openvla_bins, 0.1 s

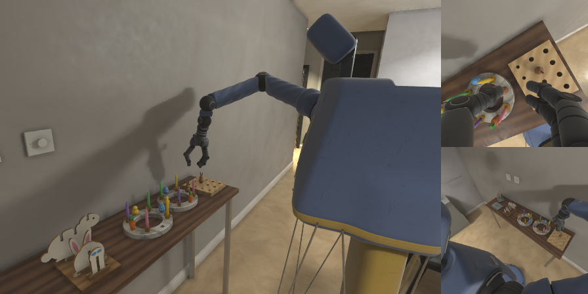R -152 95 1440, -24 92 32, 87 6 49, 43, tips 0 -33 177, 15 32 178, -15 32 178. Base. Camera 659, 3 -96 -26

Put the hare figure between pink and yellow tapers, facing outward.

134 131 143 124 128 122 72 128 128 128 128 128 128 128 128 128 128 128 128
